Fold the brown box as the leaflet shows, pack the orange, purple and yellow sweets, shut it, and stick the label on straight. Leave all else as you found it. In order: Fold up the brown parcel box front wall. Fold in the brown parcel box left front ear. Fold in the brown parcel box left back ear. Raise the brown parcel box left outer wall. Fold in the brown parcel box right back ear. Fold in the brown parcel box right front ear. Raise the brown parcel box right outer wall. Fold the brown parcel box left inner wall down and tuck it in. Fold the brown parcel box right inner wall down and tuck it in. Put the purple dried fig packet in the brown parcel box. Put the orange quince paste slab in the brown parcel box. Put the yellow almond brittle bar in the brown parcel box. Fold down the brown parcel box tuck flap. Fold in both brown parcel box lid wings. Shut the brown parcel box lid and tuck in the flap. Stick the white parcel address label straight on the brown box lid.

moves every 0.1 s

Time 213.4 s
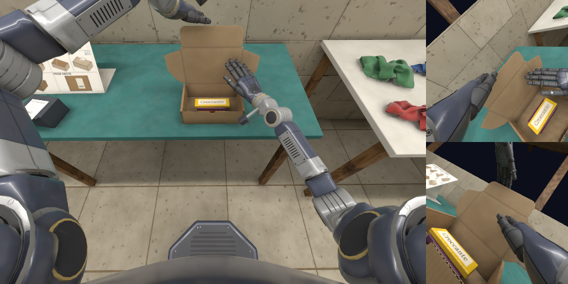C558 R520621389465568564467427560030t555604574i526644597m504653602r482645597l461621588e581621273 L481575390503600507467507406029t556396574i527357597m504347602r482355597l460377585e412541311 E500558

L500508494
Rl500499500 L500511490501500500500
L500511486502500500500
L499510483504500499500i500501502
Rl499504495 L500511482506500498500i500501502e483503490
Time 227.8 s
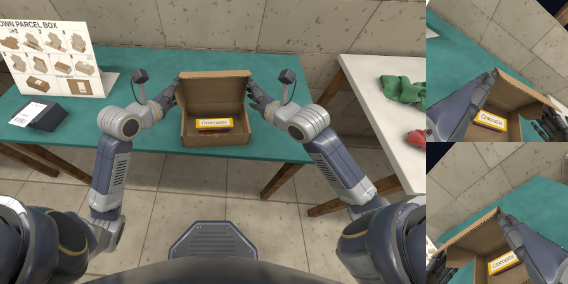C558 R515598351412539527538523590032t555604574i527647592m505654602r483646597l460620589e598613265 L484598351588539527537477410032t556396574i526353591m504346600r482355597l460378585e426628261 E500558

R511498500500492500500i503492509m500497503r500500499 L488499501500507500500i503504503m500501502r500500499
R520498502500490499500i502490511m500499501r500499500 L480498502500509500500i503503503m500501502r500501500
R526497502500490499500i501492509m499501499 L473497502500510500500i501503503l501500500
R531496498500490500500i500494506m499502498 L468496499500510500500i499499500m501501501e479491503
R534496493500489500500i499499501 L465496494500511500500i497499501r500499500
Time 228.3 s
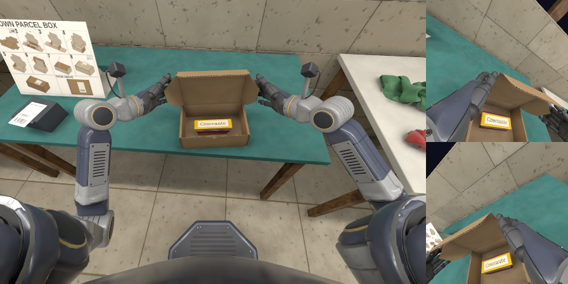C558 R526597351409539513524523594026t555604574i529636605m505652603r483644597l460620589e608605260 L473597351591539513523477405029t556396574i529356594m504347603r483356597l460378585e419625262 E500558

R539497487500488500500i498505495m500501499 L460497487500512500500
R541497483500487500500i498507492 L458497483500512500500i498502504m500499499
R536496484501488500500i499506493 L464497484500511500500i499502502
R527496487501491500500 L473497488500509500500
R514498493500495500500 L485498494500505500500
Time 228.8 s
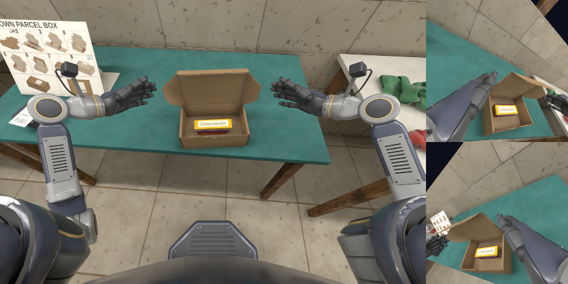C558 R546596344408539495504522597030t555604574i527643597m504653602r483644597l460620588e611602251 L454596344592539495504477403029t556396574i526357597m505346602r482355597l461377585e411622261 E500558

Re503496500
L500500499
Li500500501
hold
hold
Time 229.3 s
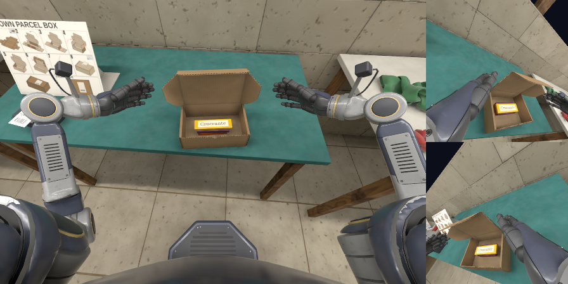C558 R547596343408539494503522597030t555604574i527643597m504653602r483644597l460621588e612601250 L452595343592539493503477403030t556396574i526357597m505346602r482355597l461377585e411621261 E500558

L500501499
hold
Li500500499
hold
hold
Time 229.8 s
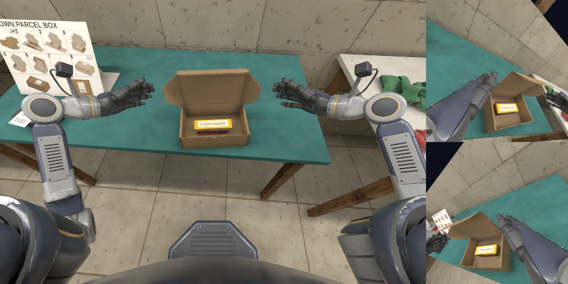C558 R547596343408539494503523597030t555604574i527643597m504653602r483644597l460621588e612601250 L452596343592539493503477403029t556396574i526357597m505346602r482355597l461377585e411621261 E500558

Li500499500
Lt512509505i499505506m500503503r500501501
Lt523535522i497514515m499511510r501506506l500501502
Lt512565540i496529523m499526518r502514513l504506508
Lt476588546i496530521m499538519r504529520l508514514
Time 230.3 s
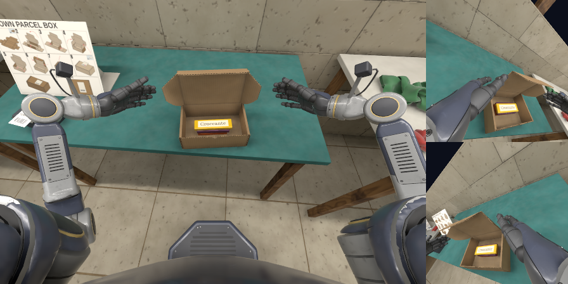C558 R547596343408539494503523597030t555604574i527643597m504653602r483644597l460621588e612601250 L452596343592539493503477403046t577425593i524370610m504358612r483361603l461379587e411621261 E500558

Lt445584531m500534513r504526516l510514513
Lt450556512i498513506m500521506r503522511l507509508
Lt467529499m500510502r501512504l504506504
Lt485512497l502504503
Rt501500500i500500501l500500499 Li500501500m500502500r500503501
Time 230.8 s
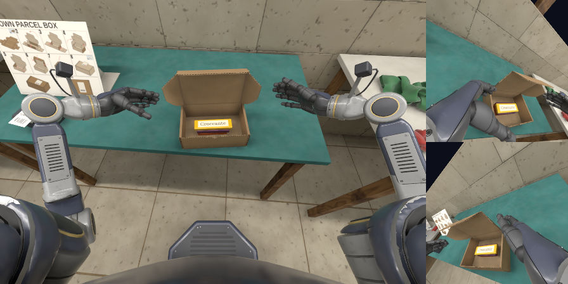C558 R547596343408539494503523597030t555604574i527643597m504653602r483644597l460621588e612601250 L452596343592539493503477403096t519510624i521394624m504393625r487392621l471396603e411621261 E500558

Rt513491505i499495506m500497503r500500501
Rt523465522i497488513m500487512r501494507l501500499
Rt512435540i495473522m500473518r503483515l503497503
Rt476412545i495472520m499464518r504473519l507493507
Rt445416530m499471512r503476515l508491508
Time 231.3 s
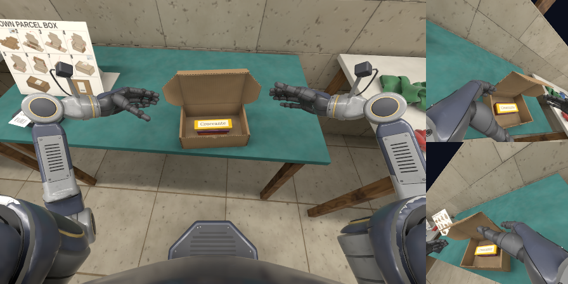C558 R547596343408539494503522597063t571546612i523620617m504627620r485629611l464615594e612601250 L452596343592539493503477403096t516512623i521394624m504394625r487393622l472396602e411621261 E500558

Rt450444512i499486507m500481506r502484508l508490508
Rt467471499m500490502r501487505
Rl502495503
R500500500500499499500t492504500i500494502m500492500r501489502l501495503 L500499501500501501500t499495501i500510501m500505500r500505500l500503502
R500500507501496497500t496512501i500486502m500487500r500486501l501492505 L500499508501504504500t499488501i500517501m500512500r500512500l500509505
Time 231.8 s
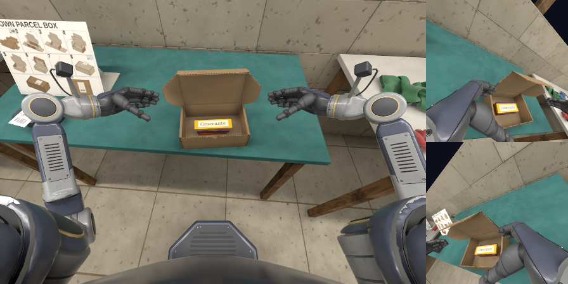C558 R547596343408539493502523597096t517490624i521606624m504606625r487606621l471604602e612601251 L452596343592539493502477403096t515512623i521397624m504395625r487394622l472396602e410621261 E500558

R499500515502492495500t498513500i500485501m500488500r500488500 L499500515503508506500t500488501m500512500
R498500523503488493500t499511500i500488500m500488500r500488500 L499501523503512509500t500487500i500513500m500512500r500511500l500509504
R498500527504486491500t500510499i500491499m500488500r500489500l501492503 L500501527504514511500t500488500i500514500m500512500r500511500l500510503
R498500528504486490500t500512500i500489500m500488500r500488500l500491503 L500501528504515511500t500487500i500507500m500512500r500512500l500509502e483468536
R498500527504486490500t500511500i500488500m500488500r500488500l500491502 L500500527504515511500t500488500i500505500m500512500r500511500l500508501
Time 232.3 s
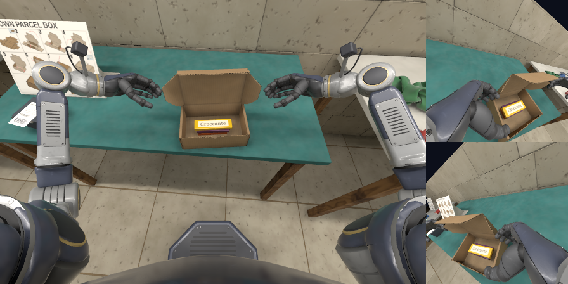C558 R546597355418553476484518597062t515509624i521585625m504586625r487586622l472591608e614592270 L452597355580555476483481403059t515492624i521421625m504415625r487413622l472412609e401608277 E500558

R497499527504485490500t500503500i500498500m500499500r500494500l500491501 L500500527505514512500t500497500m500500499r500510500l500509500
R497500527504485490500t500509500i500496500m500498500r500495500l500491500e488474543 L501501528505514512500t500492500i500506500m500501500
R497500527504485491500t500499500i500499500r500497500e485472541 L501501528504515512500t501485498i500510499m500502499
R498500527504485491500t500506500i500494500m500496500 L501500526504514511500t501480497i500512499m500506500
R497500527505486490500t500499500i500498500m500496500 L501499521504512509500t501483496m500507499
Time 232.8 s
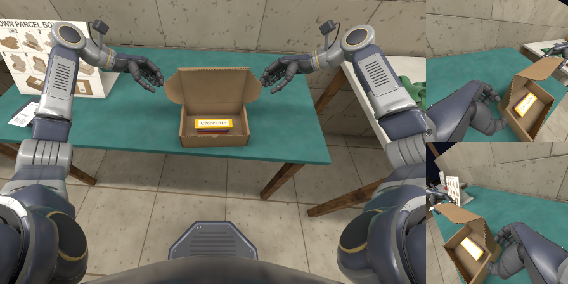C559 R546598370439568459459517590048t515517624i521578625m504580625r488578622l472579609e606578293 L451598370557572461460482410032t516474623i521431624m504421625r487423622l472421609e402590296 E500558

R497499525505486490500t500506500i500497500m500499500 L500499515503509507500t499509501i500492501m500502500
R497499521504488492500t500499500i500501500m500498500 L500499507502504504500m500500501
R498499515503491494500 L500500501t499515503i500491501m500499501
R499500507
hold
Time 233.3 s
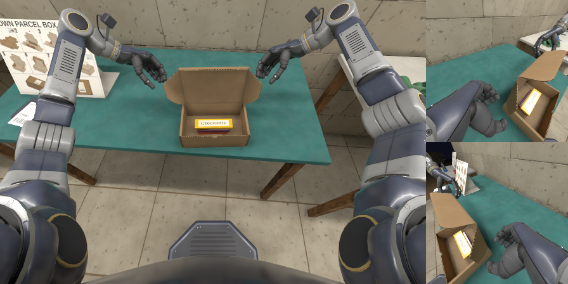C559 R545598380456577454445518581045t515518624i521577625m504577625r488577622l472579609e594568307 L451599374549577459454482413044t515482624i521424625m504423625r487423622l472421609e405584301 E500558

hold
R498500498500500500500 L502499499
R491500497 L509500499
R482501496 L518502498
R476502494 L525502497
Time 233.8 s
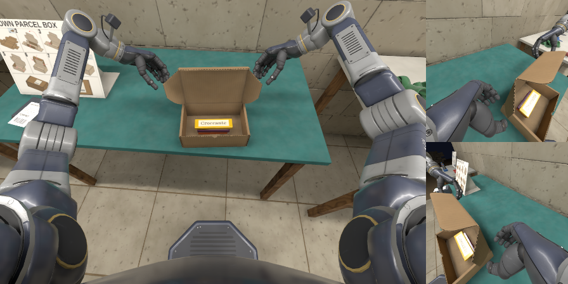C559 R542599379456577454445518581045t515517624i521577625m504577625r488577622l472579609e593569307 L455599374549577459454482413045t515483625i521423625m504423625r487423622l472421609e406585302 E500558

R473502493e497503502 L528502496
R475501491 L526501494
R479500490 L522500492e503503501
R482500489 L520500491
R484500489 L519500491t502497500
